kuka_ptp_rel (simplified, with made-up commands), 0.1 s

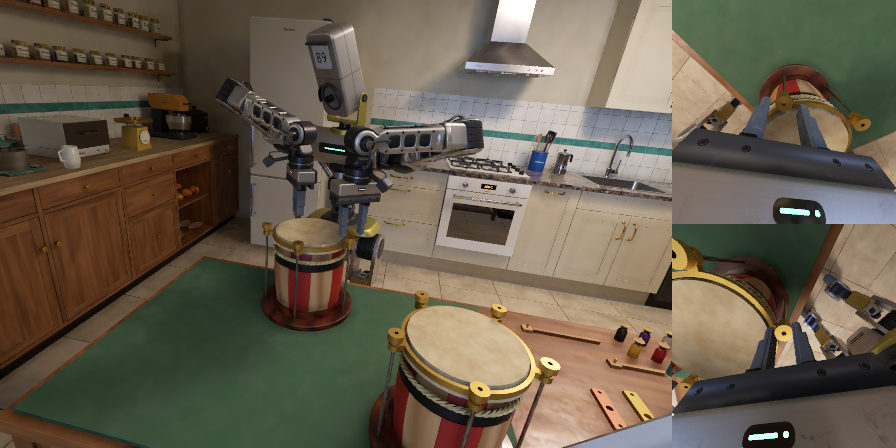R joints 120 10 -109 98 119 -74 123, 382 17 245, 0 0 -100, -69 -72 0, 23. L joints 118 42 -113 93 111 -86 98, 471 211 260, 0 0 -100, 78 -63 0, 38. Torso joints 475. Base. Camera 1212 464 572, -87 -34 -36, -40 91 8

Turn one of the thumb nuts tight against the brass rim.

R: PTP_REL {A1 0.14, A2 0.03, A3 0.01, A4 -0.01, A5 0.13, A6 -0.14, A7 0.27}
R: GRIP(0.4)
L: PTP_REL {A1 -0.01, A2 -0.06, A3 0.04, A4 -0.08, A5 0.02, A6 -0.04, A7 -0.01}
